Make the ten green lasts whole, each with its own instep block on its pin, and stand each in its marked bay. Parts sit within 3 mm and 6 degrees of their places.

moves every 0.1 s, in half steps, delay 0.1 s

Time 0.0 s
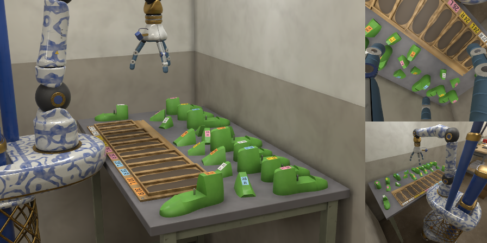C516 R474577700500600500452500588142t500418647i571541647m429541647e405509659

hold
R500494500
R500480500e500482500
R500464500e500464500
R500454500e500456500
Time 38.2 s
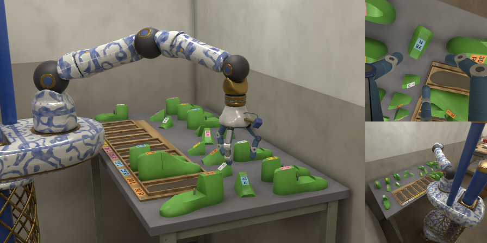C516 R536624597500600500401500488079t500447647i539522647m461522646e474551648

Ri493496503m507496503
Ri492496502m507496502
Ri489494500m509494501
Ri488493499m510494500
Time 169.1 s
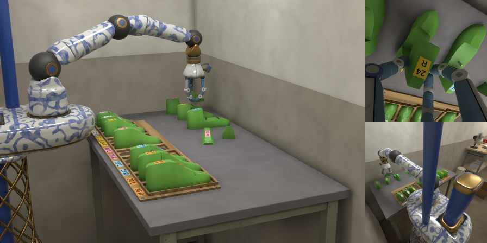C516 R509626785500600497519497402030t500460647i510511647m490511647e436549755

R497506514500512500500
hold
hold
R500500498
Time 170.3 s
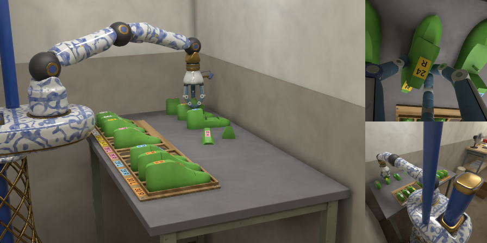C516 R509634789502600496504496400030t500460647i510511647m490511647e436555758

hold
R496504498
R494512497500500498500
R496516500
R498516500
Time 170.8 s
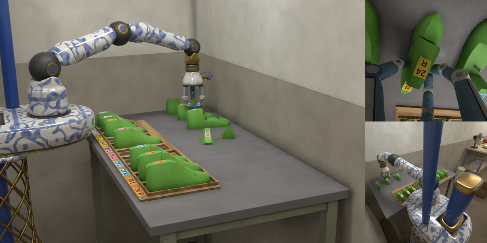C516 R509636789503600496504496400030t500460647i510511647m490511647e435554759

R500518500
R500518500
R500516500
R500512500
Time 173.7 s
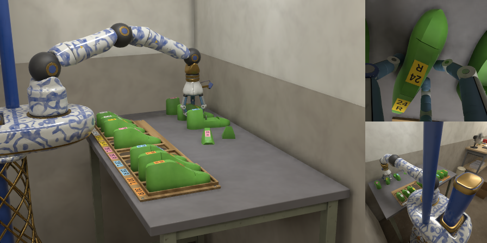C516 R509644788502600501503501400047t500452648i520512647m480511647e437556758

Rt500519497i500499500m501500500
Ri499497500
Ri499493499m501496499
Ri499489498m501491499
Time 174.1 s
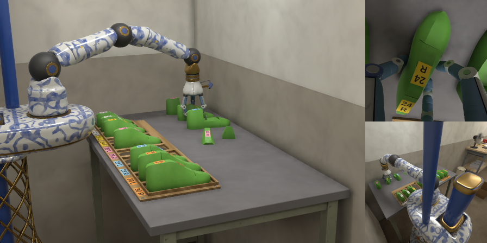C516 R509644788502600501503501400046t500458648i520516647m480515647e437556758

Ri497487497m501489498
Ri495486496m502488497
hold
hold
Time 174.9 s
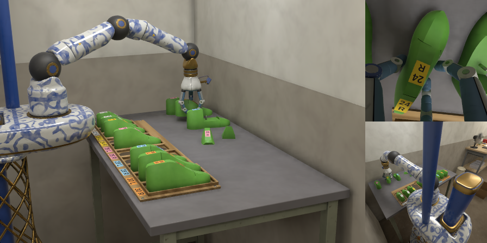C516 R505636784502600501504501400045t500456648i520513647m480512647e435549757

R431414408500492500500
R422448399500490502500
R419476397498488502500
R419490397498490502500
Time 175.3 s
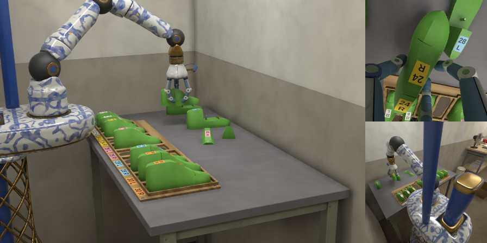C516 R488622761502600502512501401045t500456648i519513647m480512647e418518746

R421494395498490502500
R421496393498490504500
R419496395498490504500
R419496395498488502500
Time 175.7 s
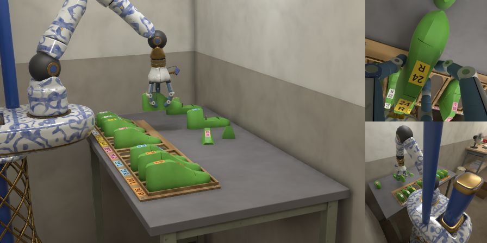C516 R470622739501600501519501402045t500456648i519513647m480512647e409506733

R419498395498488502500
R421498397498490502500
R426496404498492502500
R435496413498492502500
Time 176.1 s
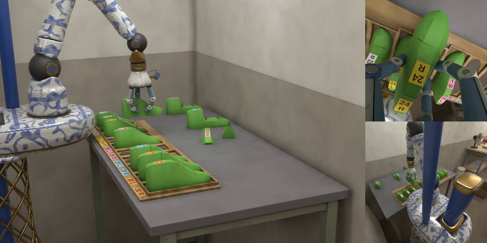C516 R453622718501600501527500404045t500456648i519513647m480512647e399498719

R452498437498494502500
R470500461498496502500
R486500480
hold
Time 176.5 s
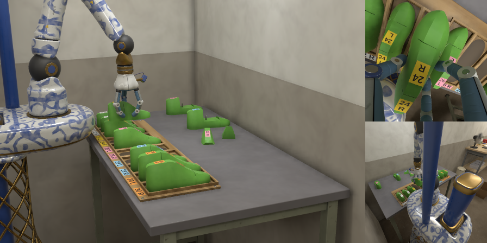C516 R446622708501600500531500405045t500456648i519513647m480512647e395496714

hold
hold
R500522500502498500500
R500548500504498500500
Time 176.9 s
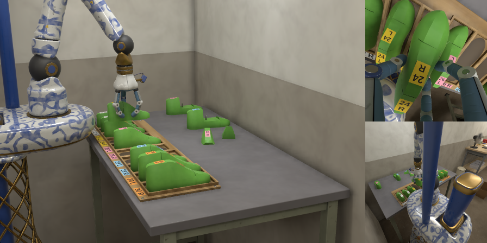C516 R446624709501600500531500405045t500456648i519513647m480512647e397497715

R500568500
R498574500
R498560500
R500540500
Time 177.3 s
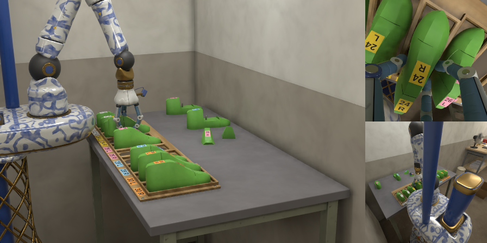C516 R446638709500600501531501405045t500456648i519513647m480512647e412503719

R498526500
R498518500
R498512500
R500508502
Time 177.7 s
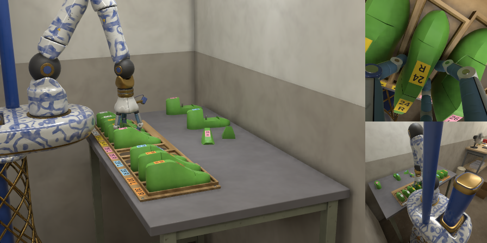C516 R446643709501600501531500405045t500456648i519513647m480512647e416505719

hold
hold
R502502500502498504500e507506511
R504500500e508506515
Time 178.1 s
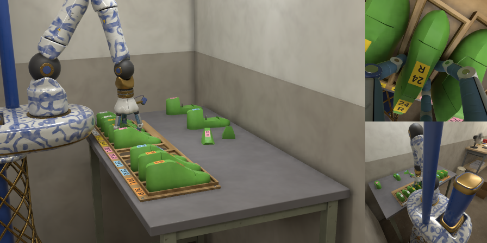C516 R446643709501600501531501405045t500455648i519513647m480512646e417506718

R504500500500500504500e505504509
R502500500
hold
hold
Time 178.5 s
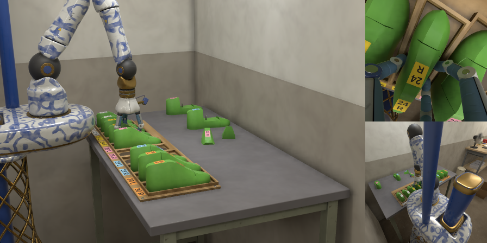C516 R446643709498600501532502405045t500455648i519513646m480511646e418506720

Rt500501500i506503499m494504500
Rt500501500i505503499m495503499
Rt500501500i505503499m495502499
Rt500501500i507503500m493502499
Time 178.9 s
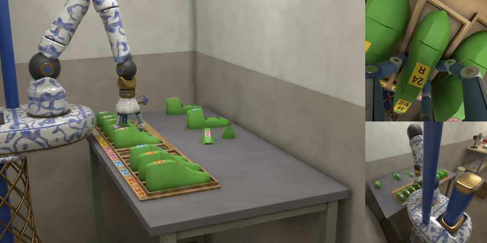C516 R446643709498600501532502405051t500455648i522515645m476514646e418506720

Rm493502500
Ri502501501m496501501
R500502500i499500501m502499501
Ri498499501m504498501
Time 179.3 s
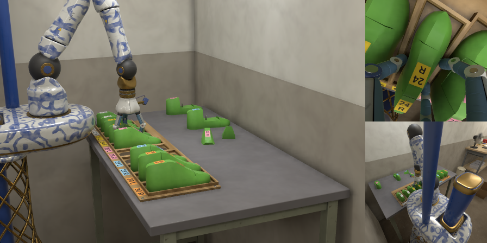C516 R446643709498600501532502405058t500455648i527518646m471516646e418506720

hold
Rm505498500
Ri498499500m506497500
Ri497498500m507496499
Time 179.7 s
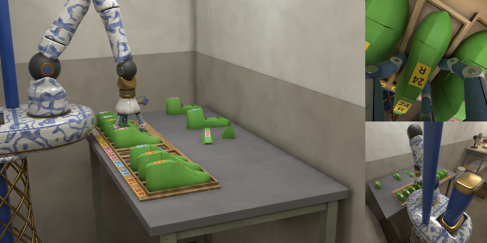C516 R446644709498600501532502405055t500455648i526517647m475515647e418507720

R500494500
R500470500i497498499m503497498
R500440500i499499499m499498498
R502416504i501500500m494500499
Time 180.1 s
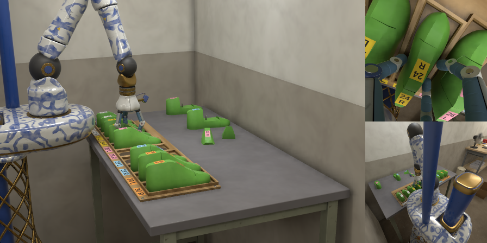C516 R446637709498600502532502405048t500455648i523515646m480511645e412503720

R505410511498500500500i503501501m494502501
R513438528498500500500i503500501m496503502
R513476528i502500500
hold
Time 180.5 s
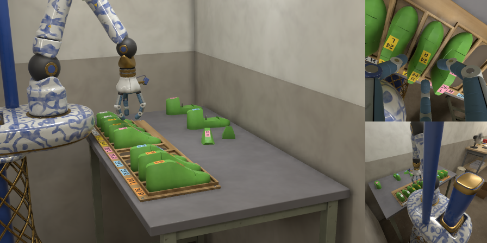C516 R448624713498600501532502405054t500455648i525515647m474514647e400498719

Rm500501500
hold
R508498517
R533498568500502500500
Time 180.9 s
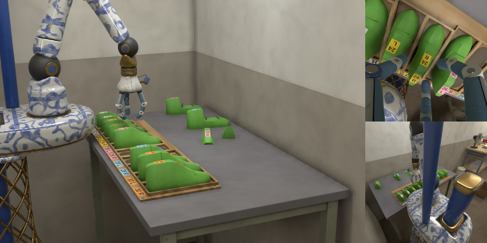C516 R449624715498600501532502405054t500455648i526516646m474515647e400498720

R552496612500504500500
R557498625
R554500618
R552500614502502498500
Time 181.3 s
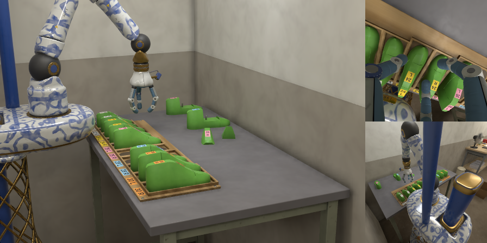C516 R460624739498600500530501405054t500455648i526516646m474515647e405504733

R552500614
R552502614500502498500
R552502612500502498500
R552502612502502498500
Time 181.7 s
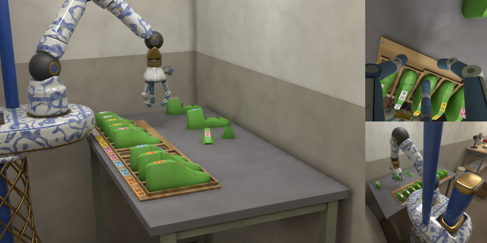C516 R472624763499600500528500404054t500455648i526516646m474515647e410513746

R552500612502502498500
R553500610
R552502612502502498500
R552502612502504498500
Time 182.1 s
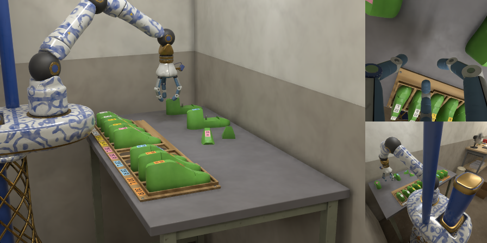C516 R483624787499600500527500404054t500455648i526516646m474515647e417527758

R553502608
R550502600
R543502585502502498500
R530500560
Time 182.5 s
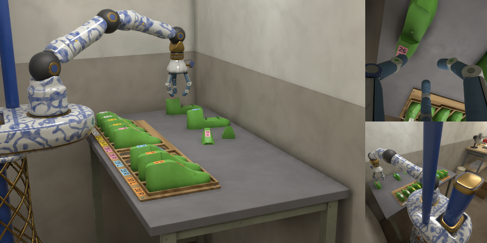C516 R493624809499600500525500403054t500455648i526516646m474515647e427548764

R518500534
R508500515
hold
R502498500500500500500
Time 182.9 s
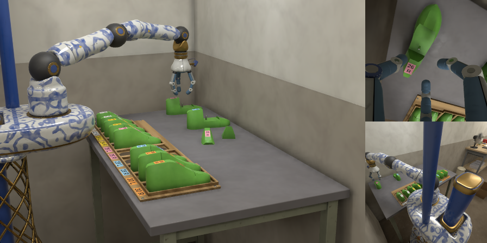C516 R496624813500600500525500403054t500455648i526516646m474515647e431557764

hold
hold
Rt500487498i495497501m505497501
Rt500483499
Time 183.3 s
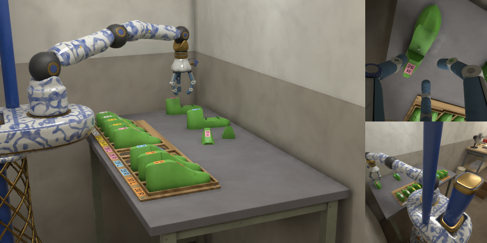C516 R496624813500600500525500403054t500455648i526516647m474515647e432557764

Rt500483499i495496501m506497501
Ri494496499m507496499
Rt500494500i493496499m507496499
Ri495497499
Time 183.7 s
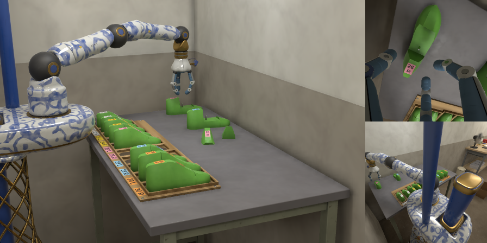C516 R496624813500600500525500403055t500435647i518510647m482510647e432557764

hold
hold
hold
R504540500500500498500t500501500
R510580499500502498500
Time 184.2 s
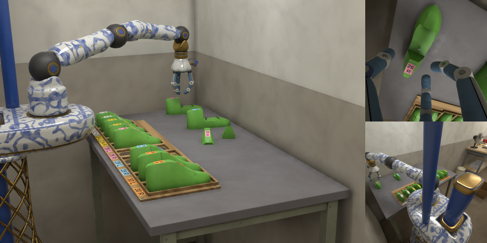C516 R496624813500600500525500403052t500434647i515509646m485508647e432558764

R508588499
R504572500
R500548502
R500528502
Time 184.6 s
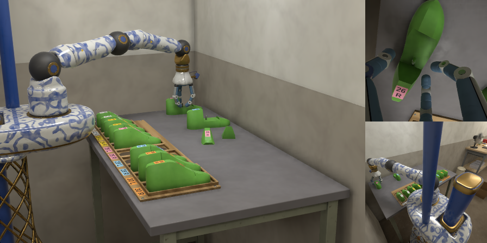C516 R497642813500600500524500403051t500434647i515509646m485508647e433567765

R500512502
hold
R500500500
hold
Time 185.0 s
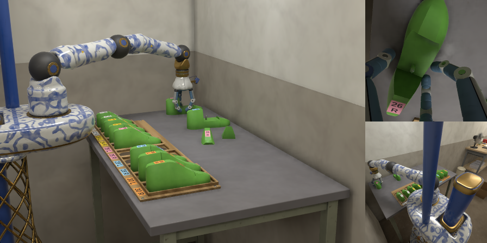C516 R497644814501600500524500403051t500434647i515509646m485508647e433568765

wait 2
Rt500526500
Rt500523502
Rt500522501
Rt500527495i500498500
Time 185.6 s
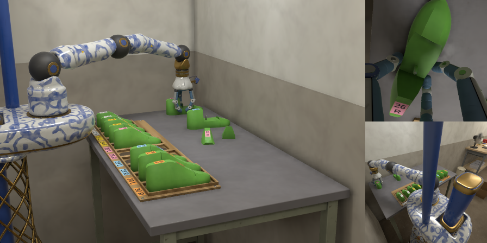C516 R497644814501600500524500403043t500450649i515512647m485511647e433568765

Rt500530493i499494500m500495499
Ri499489498m500491497
Ri497484497m501485496
Ri494482495m503483495
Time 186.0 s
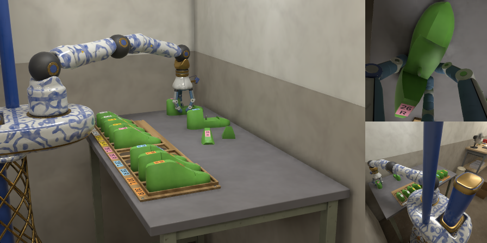C516 R497644814501600500524500403042t500456648i515516648m485515647e433568765

R500500500502500500500i492481493m506482494
hold
hold
R498472486
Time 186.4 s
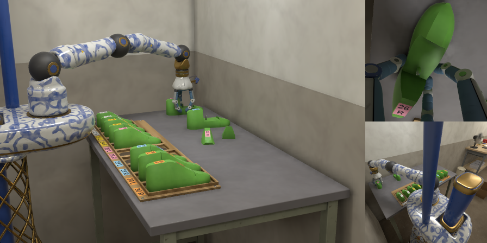C516 R497644814501600501524500403042t500455648i514515647m484513647e433567765

R493440469
R484406442500498500500
R479392417
R475408397498498500500e451374469
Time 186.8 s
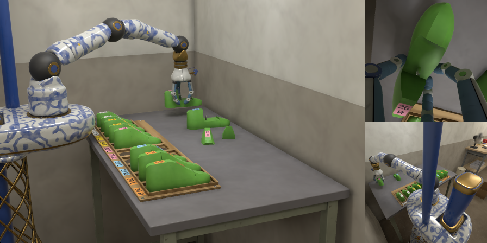C516 R494628802501600501524501403042t500455648i514515647m484513647e426543762

R474438387
R472468382498498502500
R473488380498496502500
R473496380
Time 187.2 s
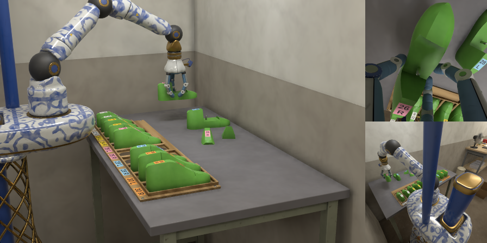C516 R489620780501600501526501403042t500455648i514515647m484513647e419527756

R470496382
R472496382498498502500
R472496382
R472496382498498502500
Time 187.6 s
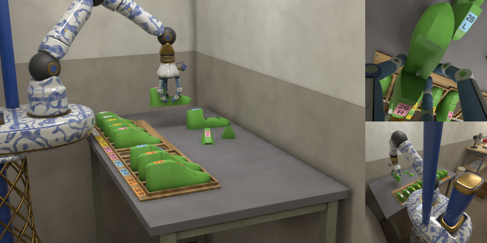C516 R481620752501600500528500404042t500455648i514515647m484513647e415513742

R470496382
R471496380496498500500
R473498380
R472498382498498502500
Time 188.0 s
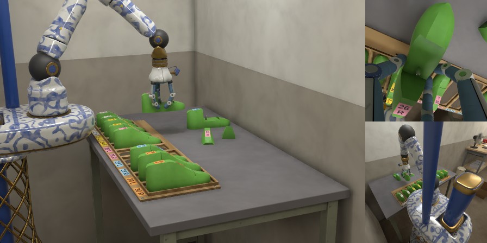C516 R475620727501600499529499404042t500455648i514515647m484513647e412506730

R472496382
R472496384498498502500
R470496384498496502500
R470498382
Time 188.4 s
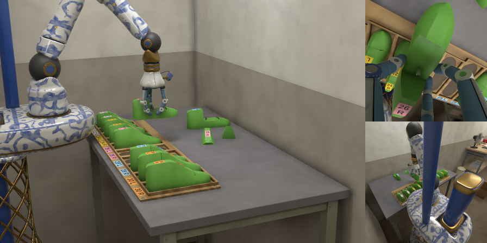C516 R469620702500600499531499405042t500455648i514515647m484513647e411503720

R472498384
R473500393
R476502403498498500500
R481506430
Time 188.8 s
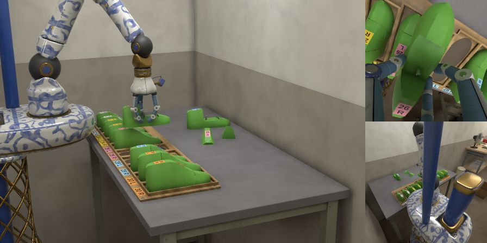C516 R463620679500600498532498405042t500455648i514515647m484513647e413502710

R488508459
R496504481
hold
R500498500
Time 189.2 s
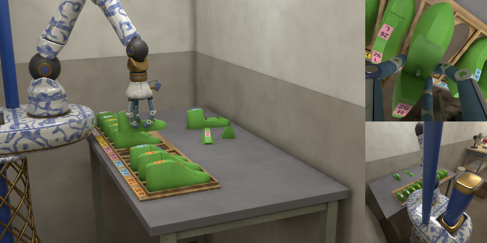C516 R461622673500600498533498405042t500455648i514515647m484513647e414503708

hold
R500502500
R496520502502500500500
R493544505504500500500
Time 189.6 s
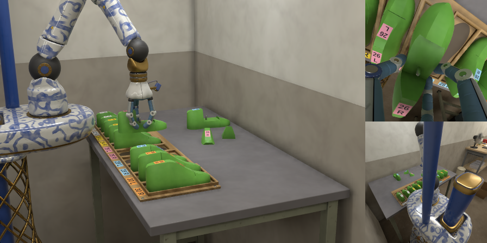C516 R461623673500600498533498405042t500455648i514515647m484513647e415503708

R495564506
R498574502
R498560500
R498540500
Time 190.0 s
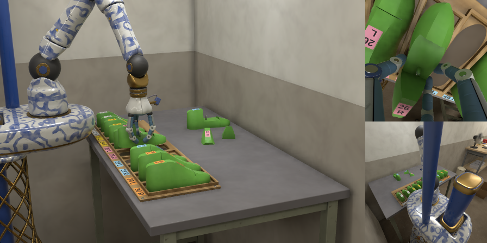C516 R461638674500600499532499405042t500455648i514515647m484513647e426510705

R498526502
R500518502
R500512502
R498508502
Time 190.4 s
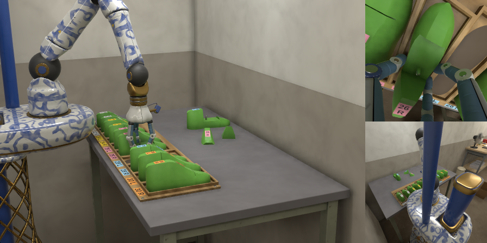C516 R461643674500600499533499405042t500455648i514515647m484513647e428512704

hold
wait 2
Rt500501500i508505499m492505499
Rt500501500i507504499m493504499
Rt500501500i507503498m493503498
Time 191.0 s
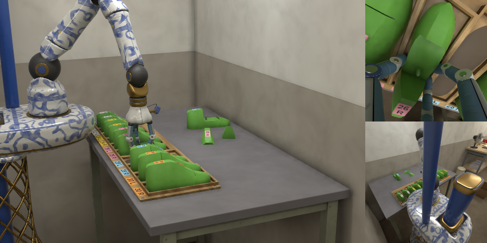C516 R460643674500600499532499405045t500454648i515517646m482515646e429512704

Ri509503499m491503499
Ri512503500m489503499
Ri515506502m486505501
R500502500i505503502m494503502
